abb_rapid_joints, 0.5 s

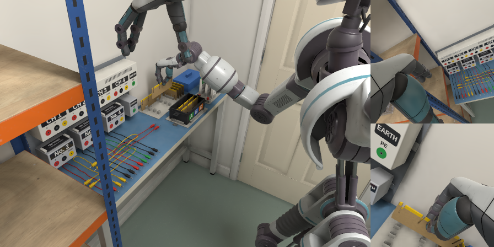R joints 32 31 11 102 21 -74 11, 733 -526 971, 20 -6 -98, 94 -26 21, 0, tips 21 48 152, 29 66 154, 6 66 154. L joints 13 141 36 130 112 -56 65, 496 152 1416, 0 0 -100, -100 0 0, 119, tips 21 14 152, 30 -130 154, 6 -130 154. Torso joints 525. Base. Camera 273 730 1651, 20 -79 -58, -96 -28 4
T_ROB_R: MoveAbsJ [32.3,30.9,10.9,102.3,21.1,-74.1,10.6], vmax, fine, tool0;
T_ROB_R: g_MoveTo 0.0;
T_ROB_R: Set_thumb [21.5,48.3,152.2];
T_ROB_R: Set_index [29.1,66.2,153.9];
T_ROB_R: Set_middle [6.1,66.3,154.1];
T_ROB_L: MoveAbsJ [12.9,140.8,35.7,129.6,111.6,-55.7,65.4], vmax, fine, tool0;
T_ROB_L: g_MoveTo 119.0;
T_ROB_L: Set_thumb [21.4,13.5,151.9];
T_ROB_L: Set_index [30.0,-129.6,153.6];
T_ROB_L: Set_middle [5.8,-130.1,154.5];
Set_torso [524.9];
Set_base [0.0,0.0,0.0];

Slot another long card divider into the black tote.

T_ROB_R: MoveAbsJ [18.4,31.2,18.9,117.7,25.0,-80.0,12.7], vmax, fine, tool0;
T_ROB_R: Set_thumb [23.6,67.0,145.1];
T_ROB_R: Set_index [28.9,55.1,149.6];
T_ROB_R: Set_middle [6.5,59.9,151.2];
T_ROB_L: MoveAbsJ [13.0,140.8,35.7,129.6,111.5,-55.7,65.4], vmax, fine, tool0;
Set_base [0.1,-0.3,0.0];
